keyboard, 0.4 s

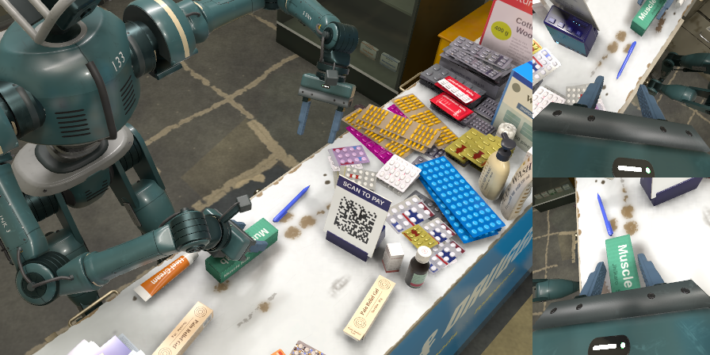R -1 1012 780, 51 70 50, 70 0 -72, 57. L 138 913 990, -19 84 -50, -92 2 38, 60. Base. Camera 1955, 2 73 68, 100 -3 0

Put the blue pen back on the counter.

R> a26 r52 s17 e7
